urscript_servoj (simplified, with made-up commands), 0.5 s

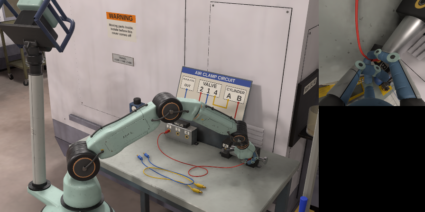R joints 35 51 64 39 36 -61, 641 -372 47, 53 0 -85, 85 0 53, 19, tips 0 28 102, 9 -9 138, -8 -9 137. Torso joints 278. Base. Camera -734 -939 958, 72 57 -40, 62 -78 -1
servoj([0.6152, 0.8978, 1.1219, 0.6743, 0.6347, -1.0648])
rq_move(220)
set_thumb([0.000, 0.028, 0.102])
set_index([0.009, -0.009, 0.138])
set_middle([-0.008, -0.009, 0.137])
set_torso([0.278])
set_base([0.000, 0.000, 0.0000])

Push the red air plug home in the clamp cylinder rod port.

servoj([0.6222, 0.8721, 1.1778, 0.7054, 0.6142, -1.1076])
set_thumb([0.000, 0.028, 0.101])
set_index([-0.011, -0.004, 0.128])
set_middle([0.012, -0.005, 0.127])
